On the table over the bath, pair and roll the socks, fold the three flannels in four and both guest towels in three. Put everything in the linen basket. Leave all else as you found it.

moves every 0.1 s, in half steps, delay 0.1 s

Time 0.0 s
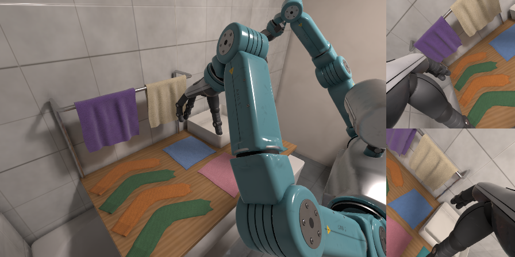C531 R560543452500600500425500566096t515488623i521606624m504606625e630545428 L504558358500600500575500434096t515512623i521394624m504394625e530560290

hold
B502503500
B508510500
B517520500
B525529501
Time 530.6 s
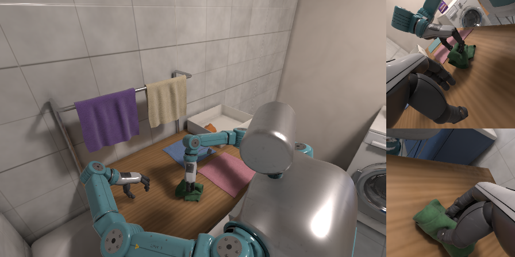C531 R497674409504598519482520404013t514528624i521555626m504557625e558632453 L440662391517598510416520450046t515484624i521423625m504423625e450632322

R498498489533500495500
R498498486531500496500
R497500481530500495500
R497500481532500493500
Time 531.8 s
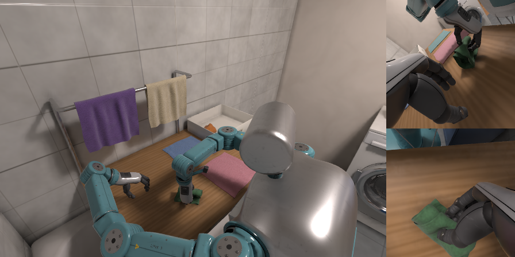C531 R494675398512575566486567427013t514528624i521555626m504557625e538623435 L440662391517598510416520450046t515484624i521423625m504423625e450632322

hold
hold
hold
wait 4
R500500497496500501500t501509498i500496498m500498499
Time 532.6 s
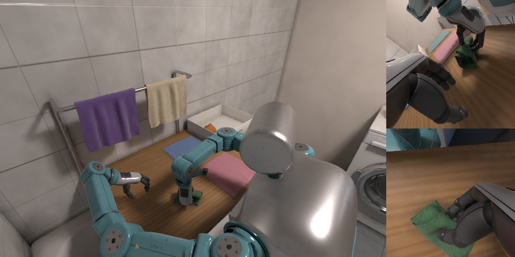C531 R494676397512575565487566426013t514528624i521555626m504557625e538623435 L440662391517598510416520450046t515484624i521423625m504423625e450632322

R500498497489500502500t501502500i500504500m500506500
R500498497484500503500t501495500i500515500m500514500e513502518
R499498499484500503500t501491500i500517500m500516500
R499498499484500503500t501491500i500515499m500512500
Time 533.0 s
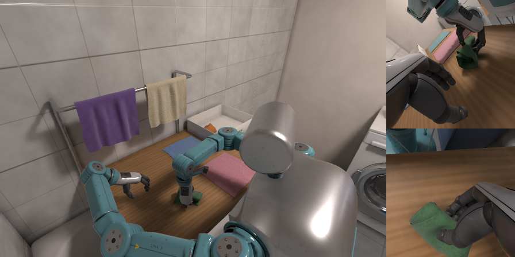C531 R494675396510581558485559420030t515523624i521568626m504569625e540624438 L440662391517598510416520450046t515484624i521423625m504423625e450632322

R500498497484500503500t500495500i500507500m500505500
R500498497486500502500t500499500i500502500
R500498497486500502500i500499500
R499500499484500503500
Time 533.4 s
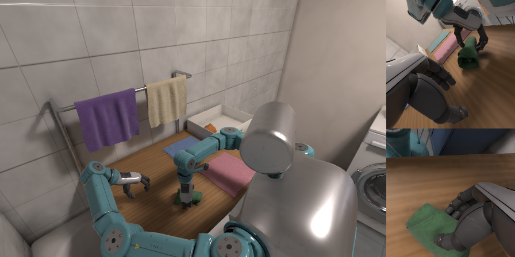C531 R494675395509587548484549414041t515519624i521575625m504574625e543626441 L440662391517598510416520450046t515484624i521423625m504423625e450632322

R499498499484500503500
R500498497486500502500
R500498497486500502500
hold
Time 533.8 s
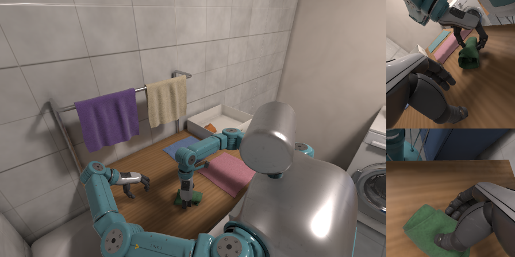C531 R494675394507592538483539409040t515519624i521574625m504574625e545629443 L440662391517598510416520450046t515484624i521423625m504423625e450632322

hold
hold
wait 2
R500490500493500501500t500495500i500505500m500505500
R499476499486500502500t500489500i500511500m500511500
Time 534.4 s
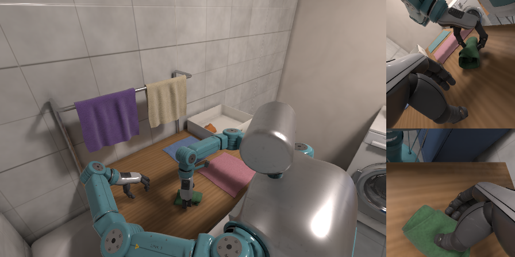C531 R494675394506593537483537409041t515519624i521574625m504575625e546629444 L440662391517598510416520450046t515484624i521423625m504423625e450632322

R500466500479500503500t500485500i500515500m500515500
R501460501474500504500t500483500i500517500m500517500
R502462511470500505500t500487500i500512500m501512500
R504468523468500507500
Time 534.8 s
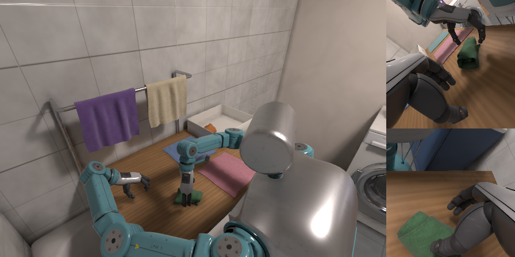C531 R494667393504598521482521404077t515501625i521593626m504593626e551631448 L440662391517598510416520450046t515484624i521423625m504423625e450632322

R508476539471502504500
R509482549474502504500m500501500
R507488550474502504500
R506494546473502506500
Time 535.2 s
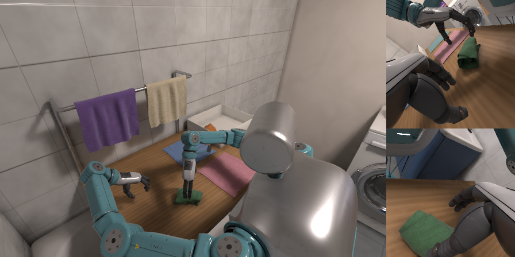C531 R495663401499600499481499402086t515496624i521597626m504597625e560635454 L440662391517598510416520450046t515484624i521423625m504423625e450632322

R507502534473502506500
R506510522474502504500e531524510
R502512511481502503500
R500510506489502502500
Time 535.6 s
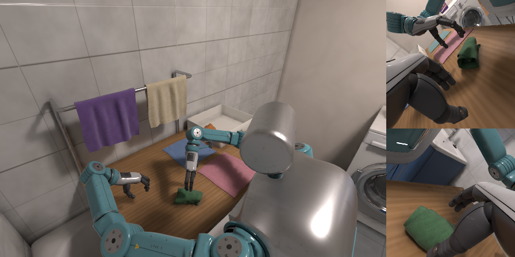C531 R496663407496598480480480404086t515496624i521597626m504597625e567640456 L440662391517598510416520450046t515484624i521423625m504423625e450633322

R499504501493502501500
hold
hold
R502506493t500494500i500506500m500506500
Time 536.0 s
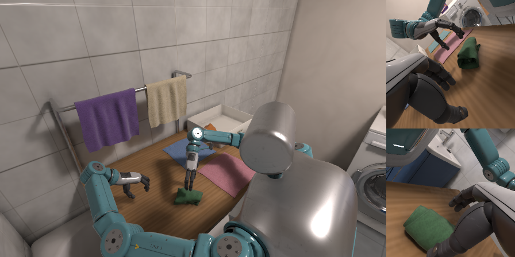C531 R496664407495597476479475405086t515496624i521597626m504597625e567642456 L440662391517598510416520450046t515484624i521423625m504423625e450632322

R502514485
R504522478503500500500
R503528473
R503536479
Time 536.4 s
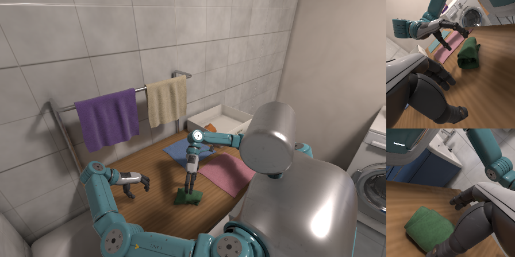C531 R497668404495597477479477405096t515491624i522602625m504603626e567644455 L440662391517598510416520450046t515484624i521423625m504423625e450632322

R501540486501498499500
R502542493
R500542497500500500500
R501532501
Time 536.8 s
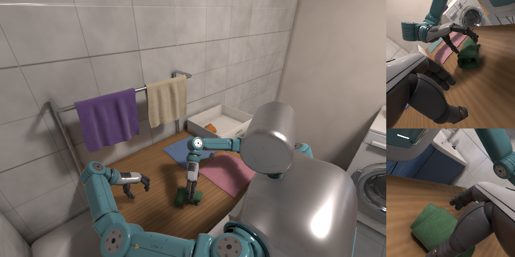C531 R497676401495597478480477405096t515491624i522602626m504603625e568648453 L440662391517598510416520450046t515484624i521423625m504423625e450632322

R501520501
R500508500
hold
hold
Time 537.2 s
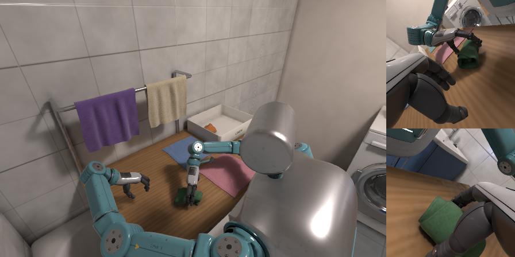C531 R497680401495597478479477405096t515491624i522602626m504603626e569650453 L440662391517598510416520450046t515484624i521423625m504423625e450632322

R500500500
Rt500506501i499500500m500498500
Rt500508501i500497500m500496500
R500500500499500501500m500495500
Rt500505500i500497500m500495500
R500502503497500500500t500504500i500497500m500495500
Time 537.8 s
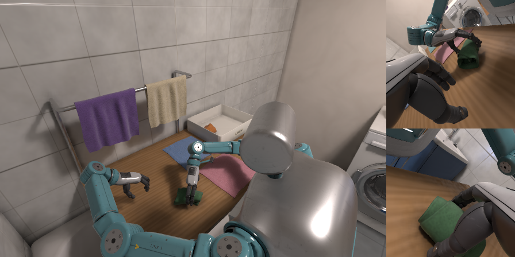C531 R497680401494597477479477405085t515498625i521599626m504598625e569650453 L440662391517598510416520450046t515484624i521423625m504423625e450632322

R500502503497500500500t500504500i500496500m500495500
R500502500497500500500t500504500m500495500
Rt500504500i500497500m500495500
R500502500499500501500t500504500i500497500m500495500
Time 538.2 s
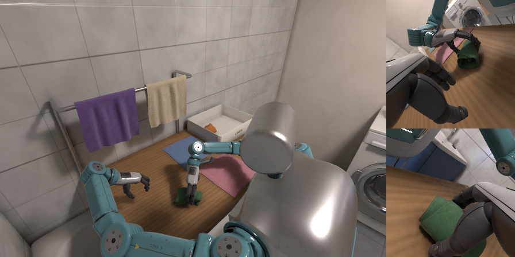C531 R497680401495597475479475405075t515503624i521594626m504592625e569650452 L440662391517598510416520450046t515484624i521423625m504423625e450632322

R500502500497500500500t500504500i500497500m500495500
R501502501497500500500t500504500i500497500m500495500
Rt500504500i500497500m500495500
R500502500496500501500t500504500i500497500m500495500
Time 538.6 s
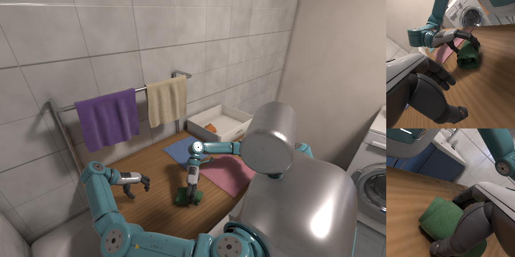C531 R497680401494596474479474406067t515507624i521590626m504586625e570651452 L440662391517598510416520450046t515484624i521423625m504423625e450632322

Rt500504500i500497500m500495500
R500502500t500504500i500497500m500495500
R500504500497500500500t500504500i500497500m500495500
Rt500504500i500497500m500495500
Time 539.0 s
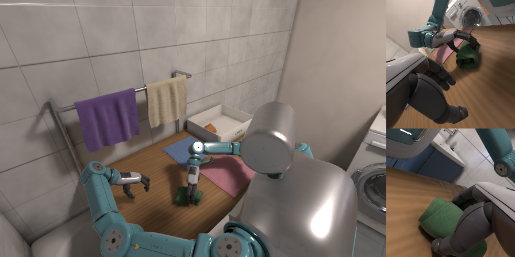C531 R497680401494596472480472406058t515511624i521587626m505580626e570651452 L440662391517598510416520450046t515484624i521423625m504423625e450632322

R500504500497500500500t500504500i500496500m500495500
Rt500504500m500495500
R500504500497500503500t500504500i500496500m500495500
Rt500504500i500496500m500494500
